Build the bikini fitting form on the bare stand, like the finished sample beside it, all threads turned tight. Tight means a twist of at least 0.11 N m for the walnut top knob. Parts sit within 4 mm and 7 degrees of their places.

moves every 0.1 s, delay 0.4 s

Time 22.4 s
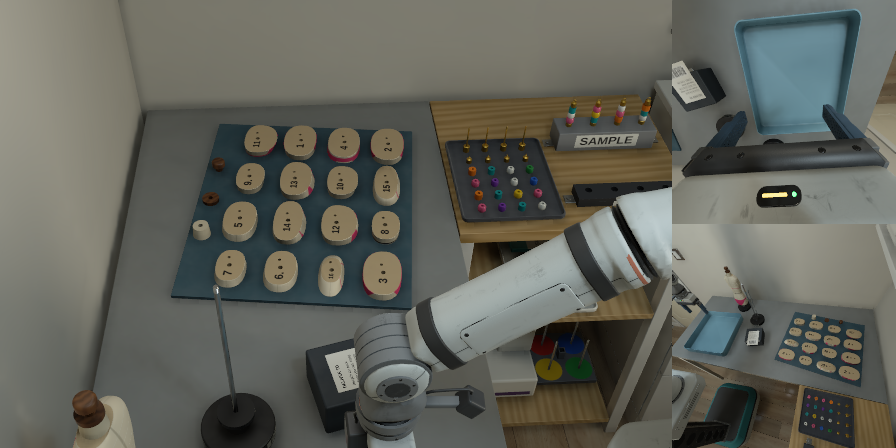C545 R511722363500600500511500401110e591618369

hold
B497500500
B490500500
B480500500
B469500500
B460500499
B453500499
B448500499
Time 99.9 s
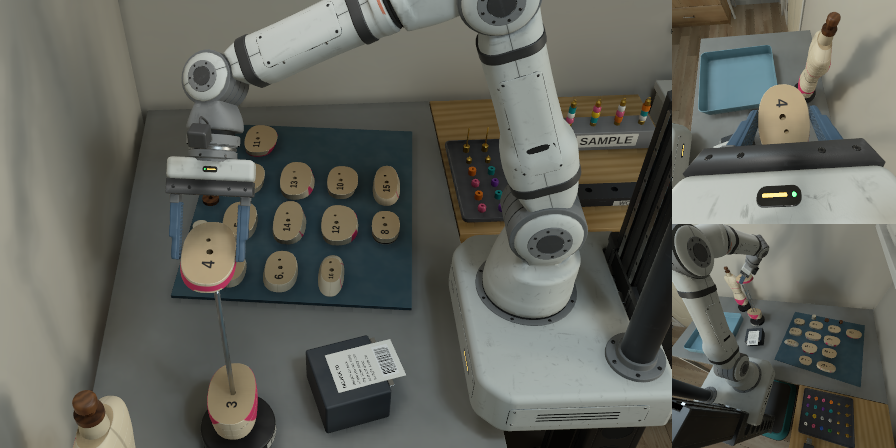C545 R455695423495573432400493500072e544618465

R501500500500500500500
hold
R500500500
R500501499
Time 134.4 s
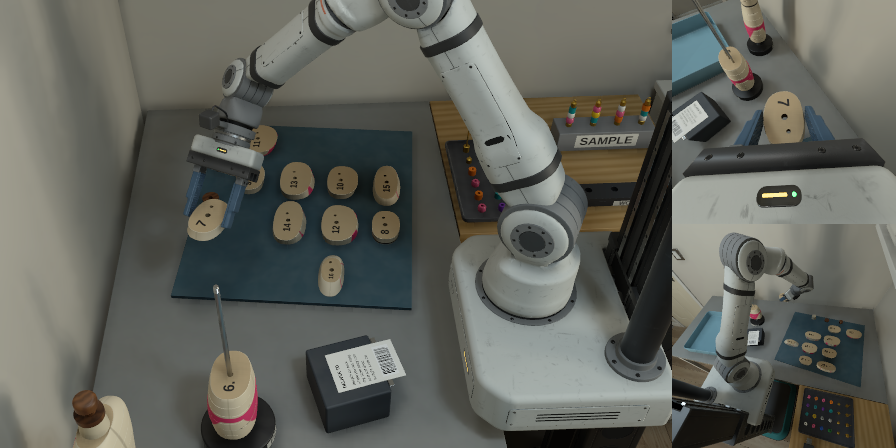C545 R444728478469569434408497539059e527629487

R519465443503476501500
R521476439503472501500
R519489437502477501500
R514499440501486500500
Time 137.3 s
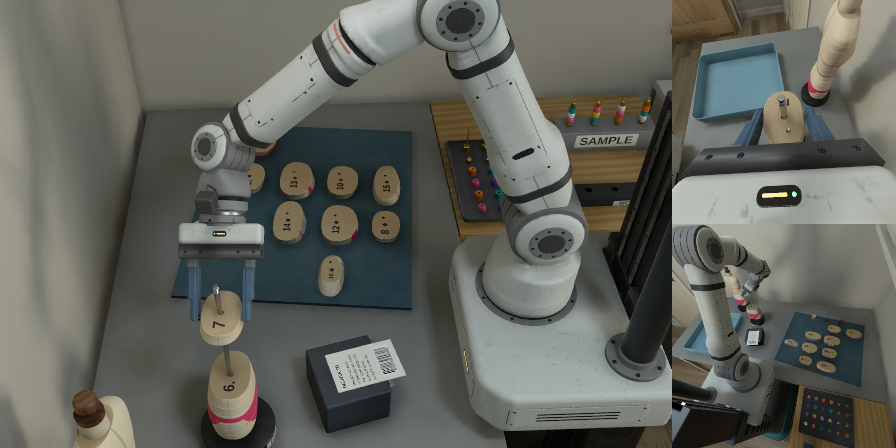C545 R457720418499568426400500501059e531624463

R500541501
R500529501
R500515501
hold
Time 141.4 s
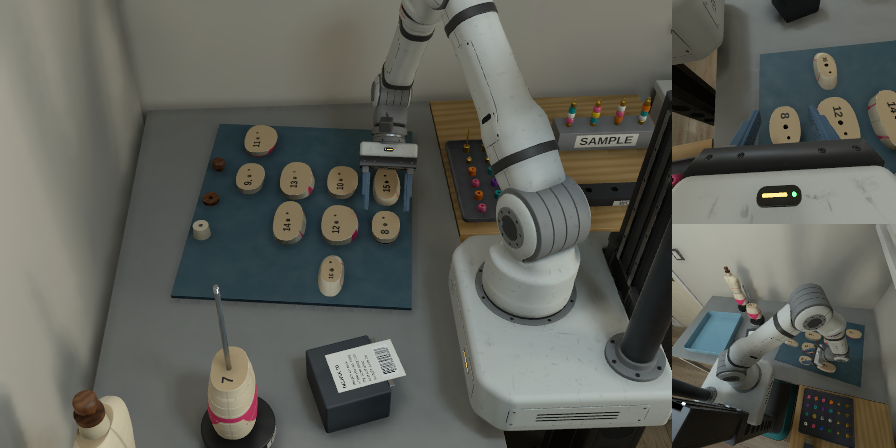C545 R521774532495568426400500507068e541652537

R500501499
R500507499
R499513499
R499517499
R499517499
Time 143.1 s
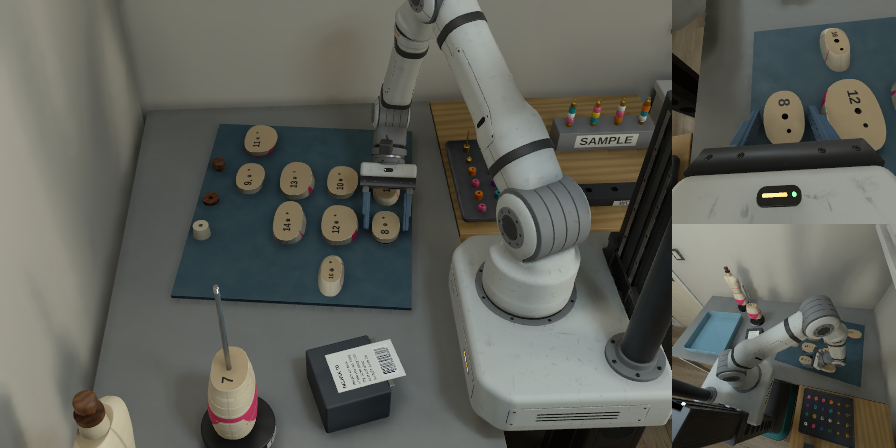C545 R521787532495568427400500507065e539661542

hold
R500487500
R499474498
R495462491
R491456481500500500500
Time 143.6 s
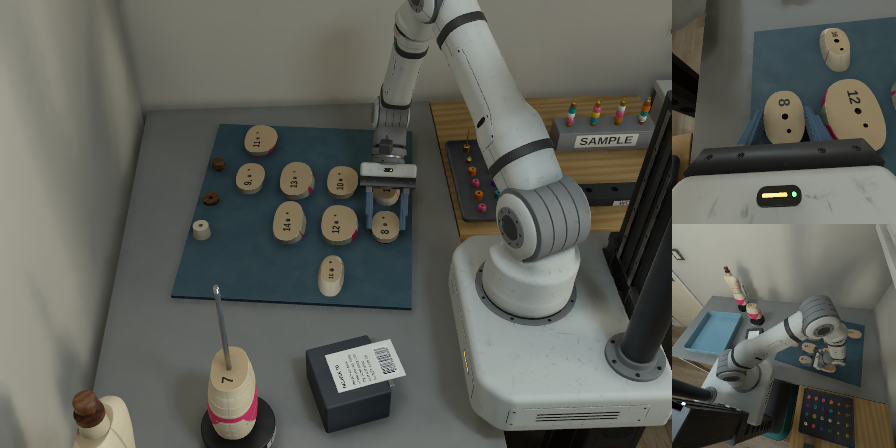C545 R521787532495568427400500507055e539661542

R484453469501500501500
R480453458501500501500
R477454453501500501500
R476454453501500501500
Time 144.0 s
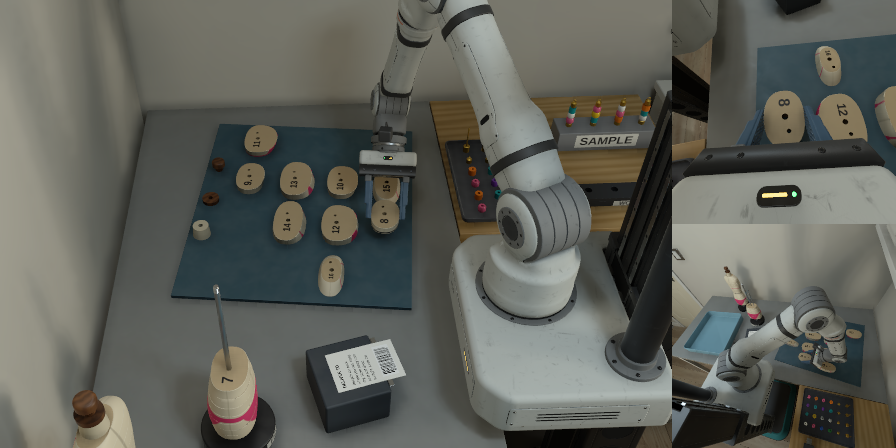C545 R520776530495569427400500507055e540654538

R475454453501500501500
R475454452
R474455452500500501500
R473456452500499502500
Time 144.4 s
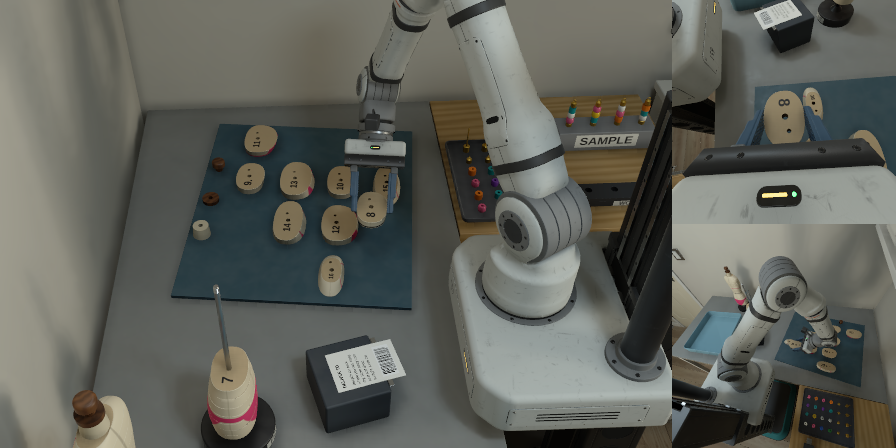C545 R512757513494570429400499507055e540637519

R473456452501499502500
R472456452
R472457452500499501500
R471457452
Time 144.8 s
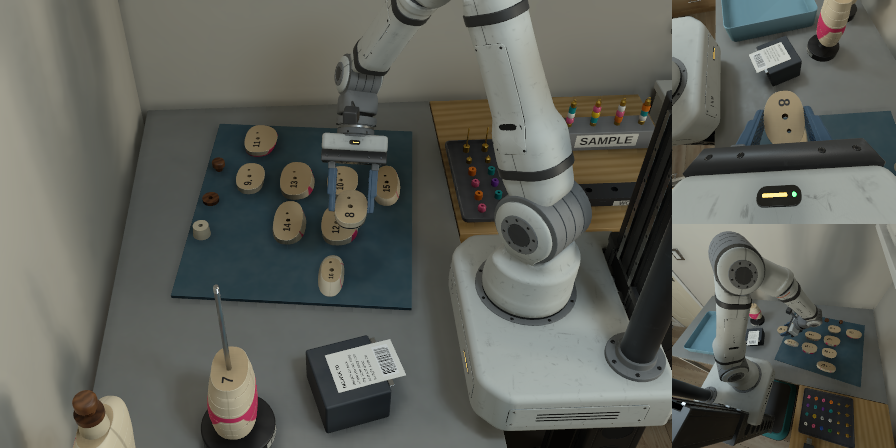C545 R502738493494571430400497506055e544624497

R470457452500499501500
R469458451500499502500
R468459451500498502500
R467460451500498501500
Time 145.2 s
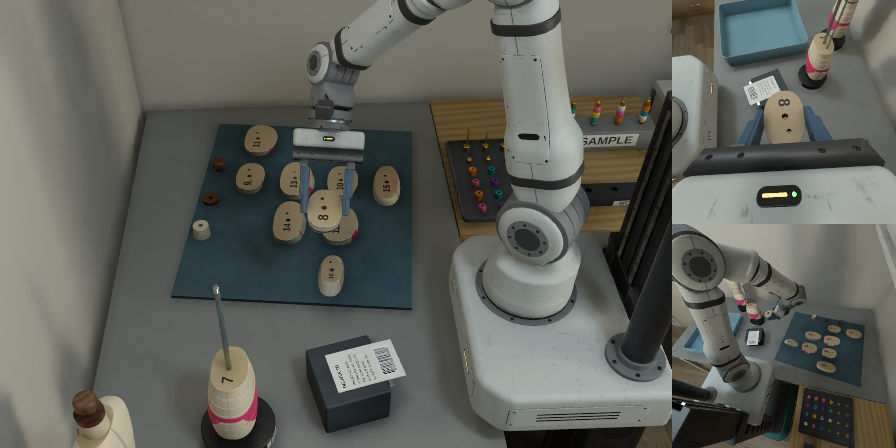C545 R491721474494572431400496504055e552617480

R467464449500498501500
R466470447499498501500
R466482446499499501500
R467494447
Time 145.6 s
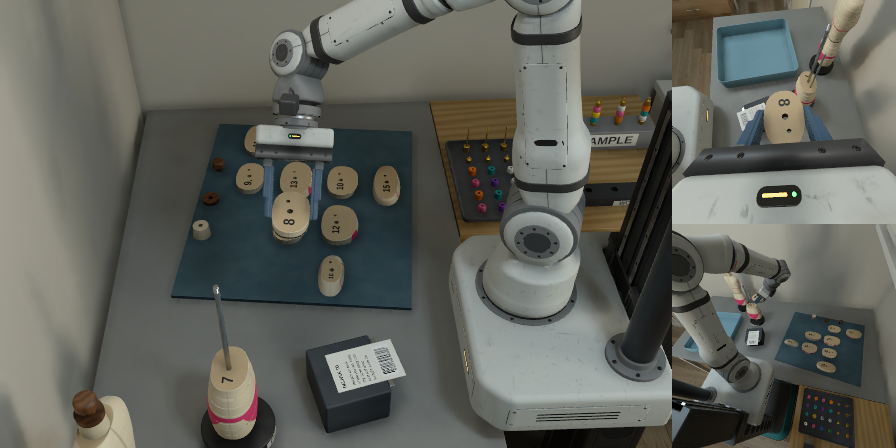C545 R479704454494573432400494502055e558615471

R473503455
R480508466
R486511478
R491511487
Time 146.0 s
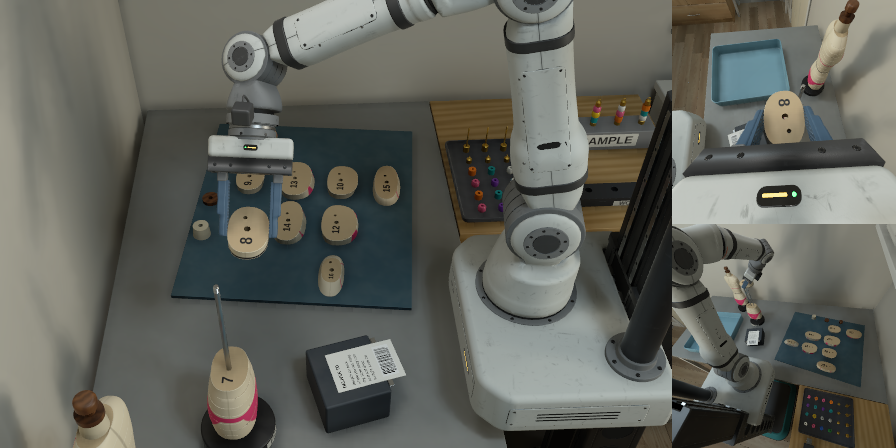C545 R466694432496573432400493499055e555616467

R495507493
hold
hold
hold
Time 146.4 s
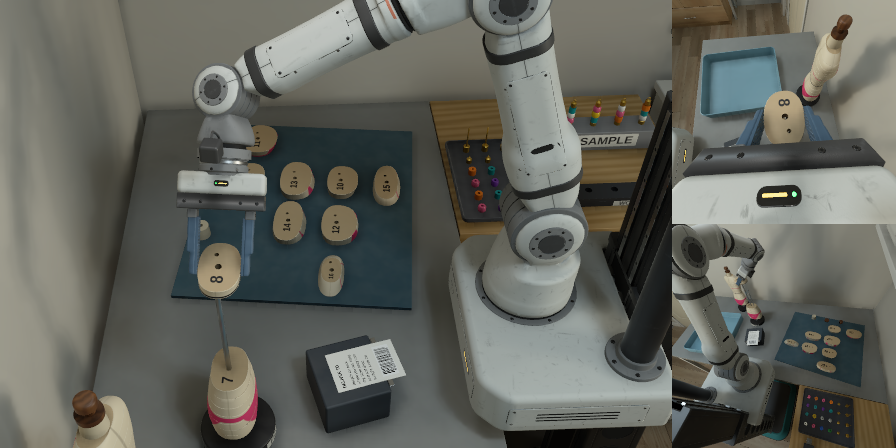C545 R458697419495573432400493500055e547618464

R500502500
R501504499
R501507499
R501510500
R500511500
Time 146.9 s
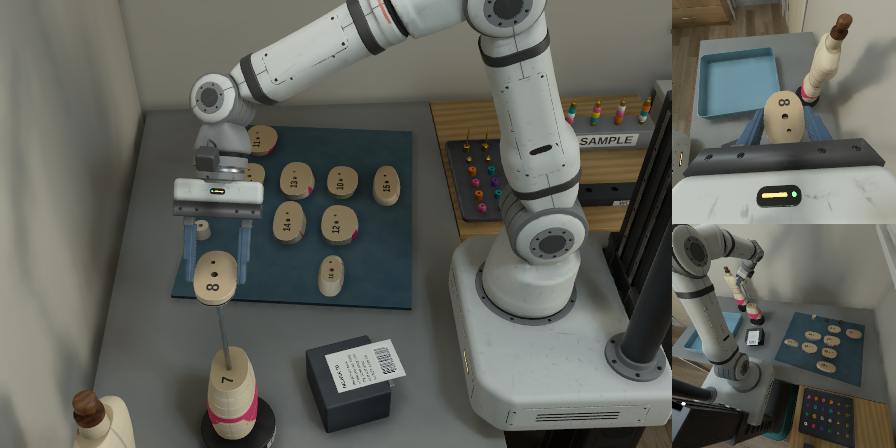C545 R458698418495573432400493500055e545618463

R500511500
R500513500496500496500
R499517501493500493500
R499523501494500494500
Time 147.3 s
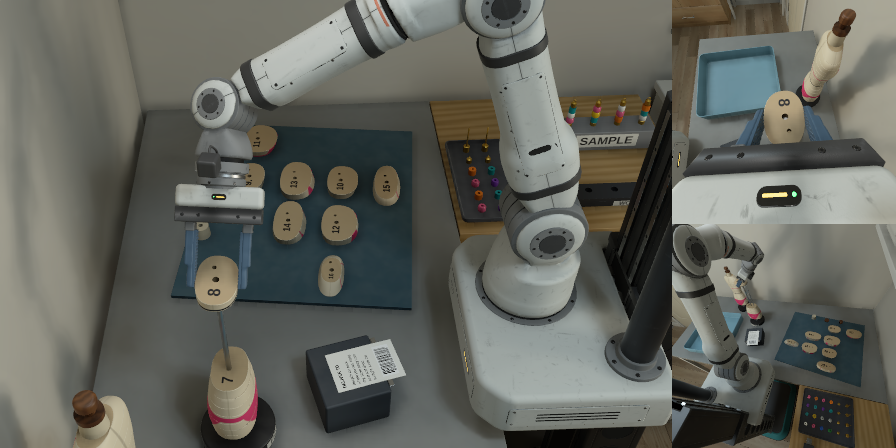C545 R458701418495573432400493500055e544618463

R500526501
R500531500500500500500
R500536500
R500538500
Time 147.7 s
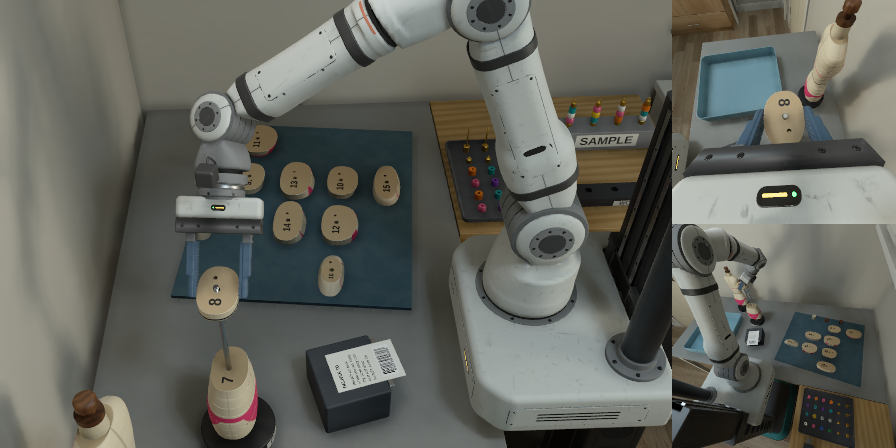C545 R458707418498570428400498500055e539620463

R500538501
R500538501
R500538501
R500538501
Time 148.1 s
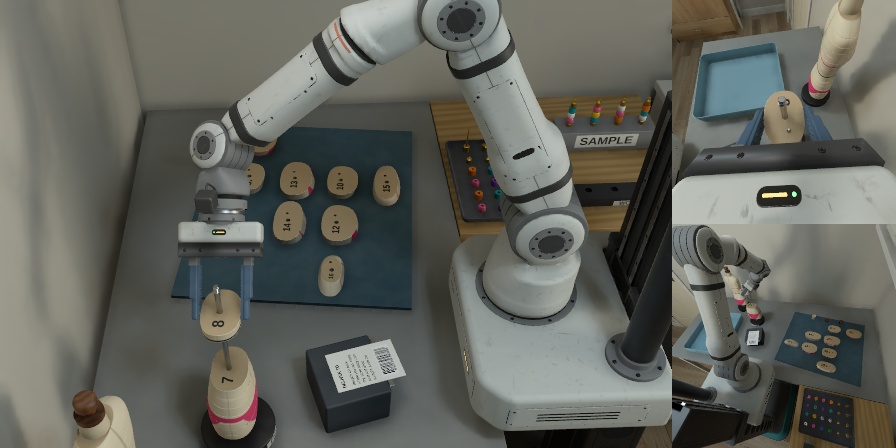C545 R457719418500568427400500500055e531623463

R500536501
R500526501
R500513501
R500504501
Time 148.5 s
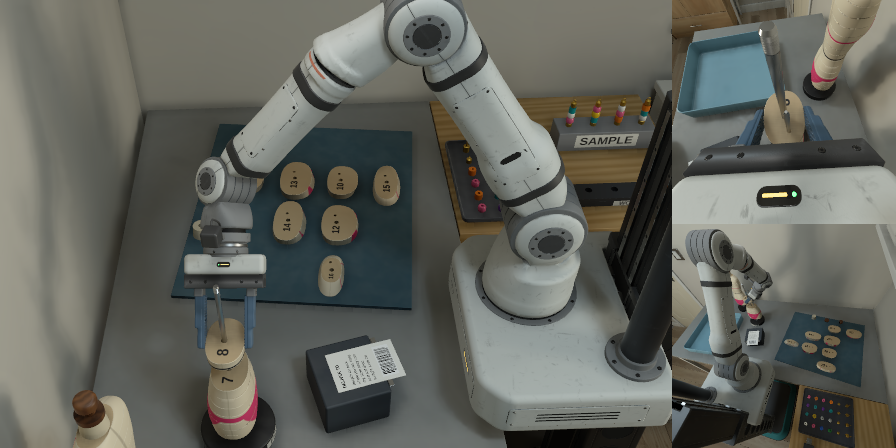C545 R457735418500568427400500500055e522629463

hold
hold
R500501501500500499514
hold
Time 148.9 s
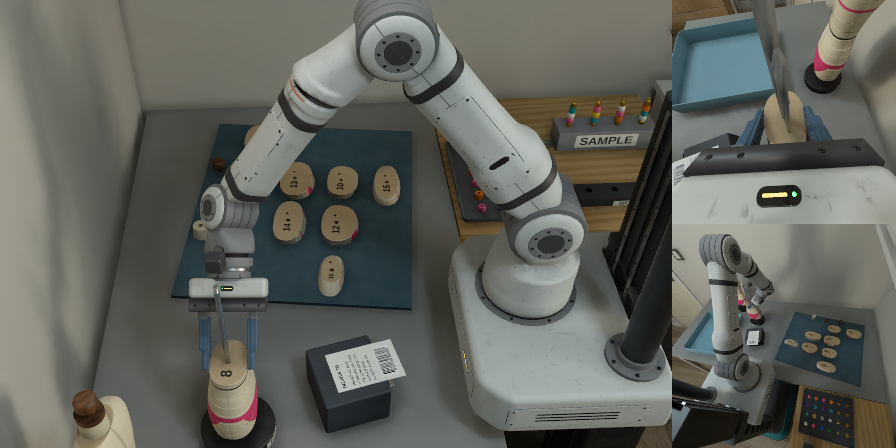C545 R457746418500568427400500500055e515633463

hold
R500498500
R500498499
hold
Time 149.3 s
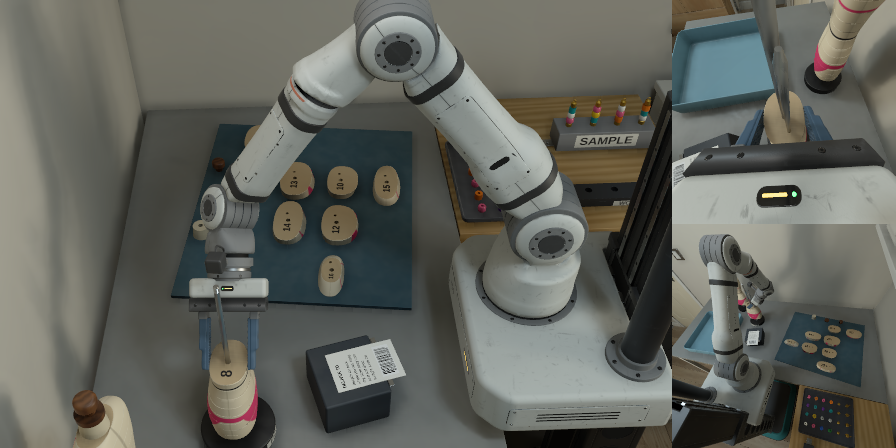C545 R457746418500568426400500500060e515634463

hold
hold
R500493511
R500486523
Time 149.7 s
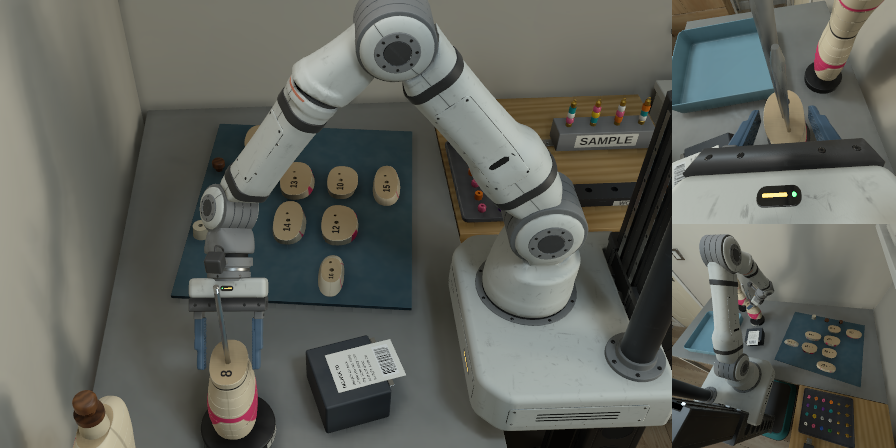C545 R457746418500568427400500500069e515634463

R500480541
R500480554501500500503
R499490563
R498504567502501500500
R498516567
